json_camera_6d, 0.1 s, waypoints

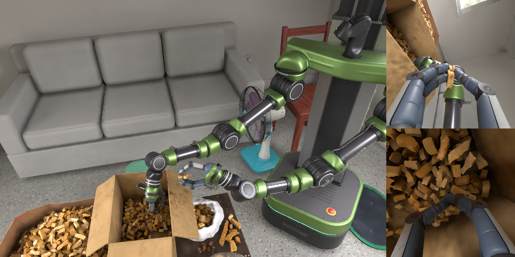R -154 350 1253, 10 76 64, 35 -63 69, 0, tips 0 -9 142, 12 -3 141, -12 18 148. L -41 177 1066, -98 5 17, -10 -95 -29, 5, tips 0 12 145, 12 -11 146, -12 -10 145. Camera 1078, -5 -80 -60
{"right": {"position": [-0.154, 0.350, 1.253], "rotation": [-0.933, -0.153, 0.325, 0.345, -0.632, 0.694], "gripper": 0.000, "thumb": [0.000, -0.009, 0.142], "index": [0.012, -0.003, 0.141], "middle": [-0.012, 0.018, 0.148]}, "left": {"position": [-0.041, 0.177, 1.066], "rotation": [-0.145, 0.304, -0.942, -0.102, -0.951, -0.291], "gripper": 0.005, "thumb": [0.000, 0.012, 0.145], "index": [0.012, -0.011, 0.146], "middle": [-0.012, -0.010, 0.145]}}

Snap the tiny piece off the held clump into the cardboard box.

{"right": {"position": [-0.154, 0.359, 1.259], "rotation": [-0.935, -0.152, 0.322, 0.342, -0.633, 0.694], "gripper": 0.000, "thumb": [0.000, 0.008, 0.134], "index": [0.012, -0.008, 0.139], "middle": [-0.012, -0.006, 0.139]}, "left": {"position": [-0.040, 0.177, 1.066], "rotation": [-0.145, 0.304, -0.942, -0.102, -0.951, -0.291], "gripper": 0.000, "thumb": [0.000, -0.009, 0.135], "index": [0.012, 0.008, 0.136], "middle": [-0.012, 0.008, 0.137]}}
